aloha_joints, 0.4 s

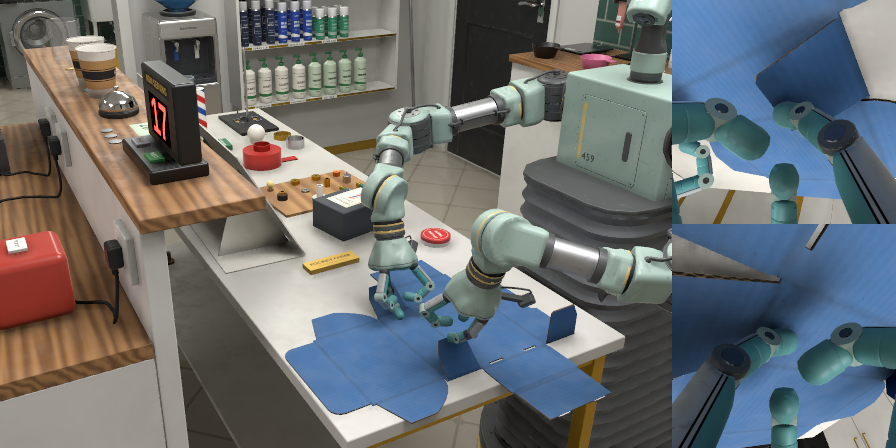R joints 82 17 -93 70 -106 77 117, 598 -10 794, 4 34 -94, -4 94 34, 11, tips 0 2 145, 16 9 108, -16 10 108. L joints 70 32 -62 79 -130 105 99, 591 150 837, 5 -35 -93, -1 94 -35, 9, tips 0 0 147, 17 -9 108, -17 -10 108. Torso joints 284. Base. Camera 1259 971 1531, -43 -80 -42, -88 47 0
[1.214, 0.562, -1.074, 1.384, -2.273, 1.832, 1.736, 0.07, 0.000, 0.000, 0.147, 0.017, -0.009, 0.108, -0.017, -0.010, 0.108, 1.430, 0.296, -1.615, 1.215, -1.858, 1.343, 2.039, 0.08, 0.000, 0.002, 0.145, 0.016, 0.009, 0.108, -0.016, 0.010, 0.108, 0.284, 0.000, 0.000, 0.000]

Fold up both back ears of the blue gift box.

[1.165, 0.488, -1.091, 1.360, -2.321, 1.769, 1.790, 0.07, 0.000, -0.001, 0.147, 0.016, -0.010, 0.109, -0.016, -0.010, 0.108, 1.436, 0.323, -1.607, 1.238, -1.849, 1.346, 2.031, 0.08, 0.000, -0.003, 0.148, 0.016, 0.010, 0.109, -0.016, 0.010, 0.108, 0.284, 0.000, 0.000, 0.001]
